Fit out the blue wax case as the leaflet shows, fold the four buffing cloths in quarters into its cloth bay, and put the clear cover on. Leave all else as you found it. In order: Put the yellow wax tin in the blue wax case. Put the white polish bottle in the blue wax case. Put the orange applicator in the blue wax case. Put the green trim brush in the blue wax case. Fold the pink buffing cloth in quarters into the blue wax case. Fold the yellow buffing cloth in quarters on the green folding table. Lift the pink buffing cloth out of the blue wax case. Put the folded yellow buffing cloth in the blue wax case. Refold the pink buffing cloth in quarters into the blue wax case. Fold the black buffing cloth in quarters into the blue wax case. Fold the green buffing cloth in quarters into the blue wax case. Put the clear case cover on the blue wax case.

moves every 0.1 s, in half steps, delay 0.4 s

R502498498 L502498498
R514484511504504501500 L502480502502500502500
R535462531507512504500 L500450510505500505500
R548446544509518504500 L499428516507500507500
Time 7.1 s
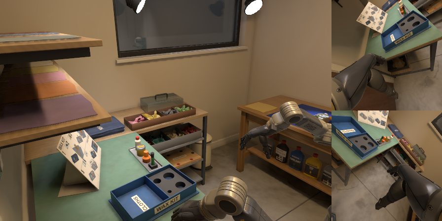C521 R596636475500600500425500566096t515488623i521606624m504606625r487607622l472604602e679622486 L521649384500600500575500434096t515512623i521394624m504394625r487393622l472396602e585656350

R552442547509518504500 L498424518508500510500
R550442547511518504500e542454516 L498424518508500510500
R550444545511518504500e553436519 L499426516507500507500
R550444545511518504500e560428516 L497424516507500507500
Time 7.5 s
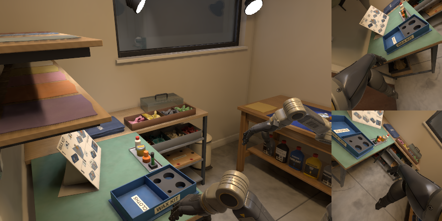C521 R602629481498600505431496572096t515488623i521606624m504606625r487607622l472604602e683619487 L521640386497600503575504434096t515512623i521394624m504394625r487393622l472396602e579654352

R548442544511516504500e562424508 L497424516509500508500e439462508
R548442546511516504500e557434501 L499424516509500508500e432456474
R550444547509518504500e546456495 L497426514509500508500e431450458
R548444544509518504500e540466492 L497428514509500508500e436446463
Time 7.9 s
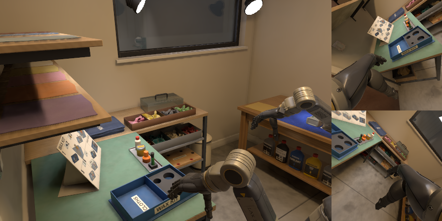C521 R613616492496599513441487580096t515488623i521606624m504606625r487607622l472604602e694607490 L520624390490599508574513434096t515512623i521394624m504394625r487393622l472396602e568647358

R548442544511518504500e547452487 L497428516509500508500e443444477
R548442546511518504500e546452485 L498426518509500508500e449440488
R550444547511518504500e535468487 L499424516509500508500e456440495
R550444547511518504500e527480487 L499424516508500510500e461440500
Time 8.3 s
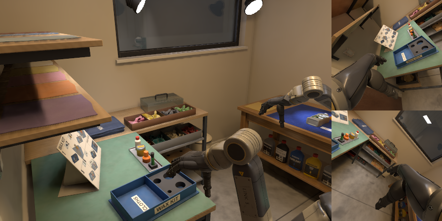C521 R623604503495598521453479585096t515488623i521606624m504606625r487607622l472604602e705596490 L519607394484598514573521435096t515512623i521394624m504394625r487393622l472396602e553636351

R550444547511518504500e523482488 L497426516508500510500e464438495
R548444544511518504500e521480488 L497426516509500508500e465434483
R548444544511518504500e518480489 L497426516507500507500e466428475
R548442544511518504500e516480489 L499426514508500510500e471428472
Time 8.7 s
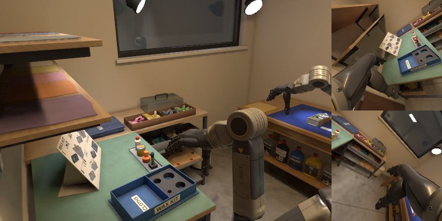C521 R635590515495595531467469589096t515488623i521606624m504606625r487607622l472604602e713588486 L518589399477595520571531437096t515512623i521394624m504394625r487393622l472396602e543623350

R548444544511518504500e514480491 L499426514508502510500e477428471
R548444546511518504500e514478491 L499426516509502508500e481426470
R548444546511518504500 L499426516509500508500e486424467
R550444545511518504500 L497426516509500508500e491426472
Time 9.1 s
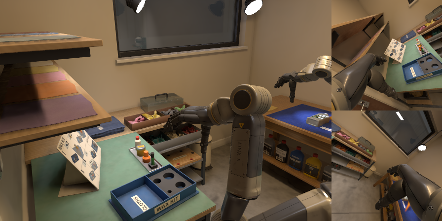C521 R644580524497592538479462590096t515488623i521606624m504606625r487607622l472604602e718584484 L517575403472593524570537439096t515512623i521394624m504394625r487393622l472396602e536607345

R550442545511518504500 L497426516508500510500e496434491
R548444546511518504500 L499426516508500510500
R548444546511518504500 L499426516509500508500
R534458533509512504500 L498446510507500505500
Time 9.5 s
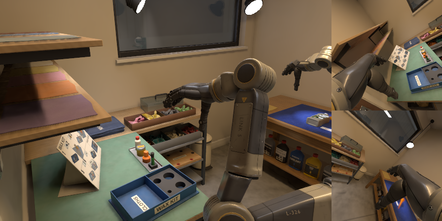C521 R656566537500589546494454588096t515488623i521606624m504606625r487607622l472604602e721579481 L516556408466589530567546441096t515512623i521394624m504394625r487393622l472396602e532590338

R516482511 L500476502
R504494499 L500494498502500502500
hold
L501500496
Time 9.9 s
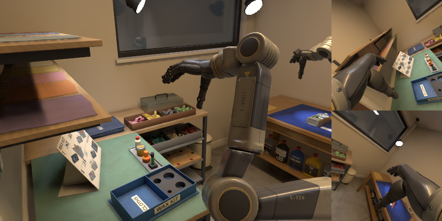C521 R664556545502586551504449586096t515488623i521606624m504606625r487607622l472604602e721575481 L515544411462586534564551443096t515512623i521394624m504394625r487393622l472396602e532579341

hold
R501500496
L501500494
R501498494
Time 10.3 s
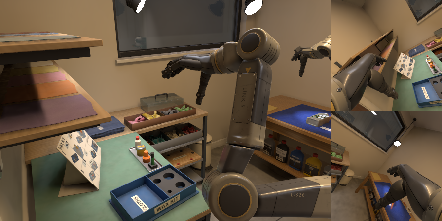C521 R664556545502585552504448585096t515488623i521606624m504606625r487607622l472604602e721575481 L515543411461585535564552443096t515512623i521394624m504394625r487393622l472396602e532579342

hold
hold
hold
hold
Re473532523
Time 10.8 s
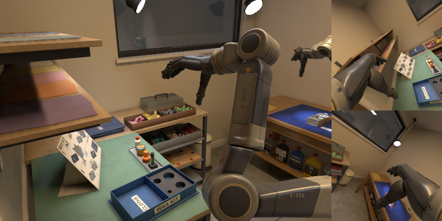C521 R664556545502585552504448585096t515488623i521606624m504606625r487607622l472604602e722575481 L515543411461585535564552443096t515512623i521394624m504394625r487393622l472396602e532579341

Re438562547
Re421572550 Le500498500
Re395586555
Re396570541
R500498498500502498500e403550528
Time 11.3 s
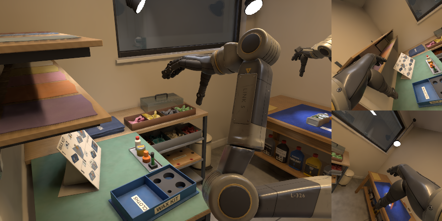C521 R664556545502585552504448585096t515488623i521606624m504606625r487607622l472604602e718579483 L515543411461585535564552443096t515512623i521394624m504394625r487393622l472396602e532579341

Re404542520 L503498495
Re400534513
Re397528506
Re398520500
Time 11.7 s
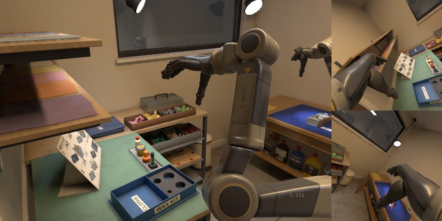C521 R664556545502585552504448585096t515488623i521606624m504606625r487607622l472604602e697595493 L515543411461585534564552443096t515512623i521394624m504394625r487393622l472396602e532579341

Re397514494
Re396504488
Re396498479
Re397490474
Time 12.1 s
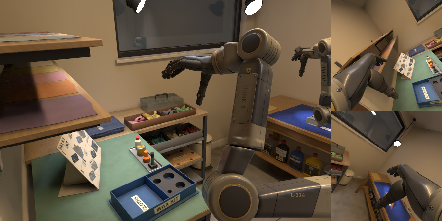C521 R664555545502585552505448585096t515488623i521606624m504606625r487607622l472604602e675601494 L515543411461585535564552443096t515512623i521394624m504394625r487393622l472396602e532579341

Re400484468
Re403476463
Re409466457
Re410456450
